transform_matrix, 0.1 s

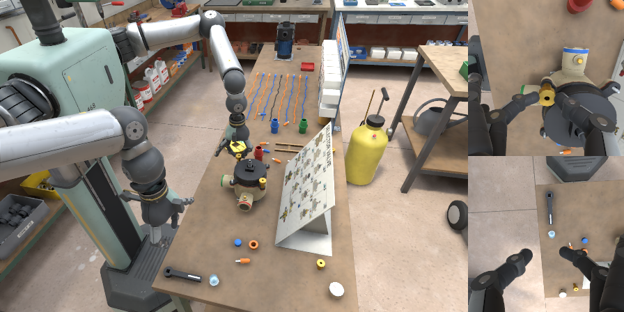R 453 -299 291, 1 0 -100, -1 100 0, 36, tips 0 -28 145, 23 99 133, 0 26 147, -23 101 131. L 517 175 157, -1 -1 -100, 100 -5 -1, 19, tips 0 20 144, 23 -88 140, 0 -16 145, -23 -87 141. Base. Camera 722 -619 857, -21 73 -65, 97 23 -5
right matrix: -1.000 -0.013 0.005 0.453 -0.013 1.000 0.004 -0.299 -0.005 0.004 -1.000 0.291; gripper: 0.036; thumb: 0.000 -0.028 0.145; index: 0.023 0.099 0.133; middle: 0.000 0.026 0.147; ring: -0.023 0.101 0.131
left matrix: 0.050 0.999 -0.008 0.517 0.999 -0.050 -0.010 0.175 -0.010 -0.007 -1.000 0.157; gripper: 0.019; thumb: 0.000 0.020 0.144; index: 0.023 -0.088 0.140; middle: 0.000 -0.016 0.145; ring: -0.023 -0.087 0.141
base: 0.000 0.000 0.000

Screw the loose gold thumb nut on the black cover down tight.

right index: 0.023 0.103 0.129; middle: 0.000 0.027 0.147; ring: -0.023 0.103 0.129
left matrix: 0.535 0.845 -0.002 0.517 0.845 -0.535 -0.011 0.174 -0.010 0.004 -1.000 0.158; gripper: 0.004; thumb: 0.000 0.001 0.137; index: 0.023 -0.084 0.143; middle: 0.000 0.011 0.132; ring: -0.023 -0.081 0.144
